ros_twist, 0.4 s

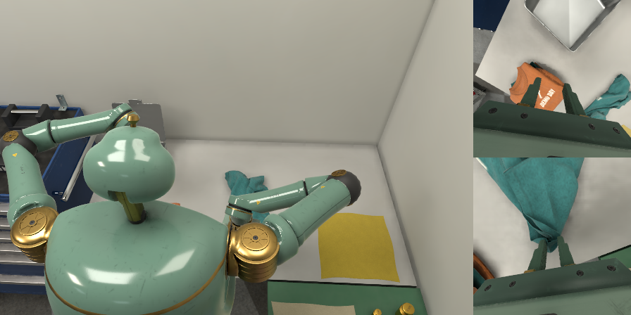R 298 -195 58, 9 -2 -100, -19 -98 0, 22. L 449 167 219, 0 0 -100, 49 -87 0, 43. Base. Camera -321 -246 1131, 67 7 -74, 10 -100 -1

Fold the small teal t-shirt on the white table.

right_twist: {linear: {x: 0.001, y: 0.000, z: 0.003}, angular: {x: 0.00, y: 0.00, z: 0.00}}
right_gripper: {position: 0.044}
left_twist: {linear: {x: 0.000, y: 0.000, z: 0.000}, angular: {x: 0.00, y: 0.00, z: 0.00}}
left_gripper: {position: 0.043}
cmd_vel: {linear: {x: 0.000, y: 0.000}, angular: {z: 0.000}}
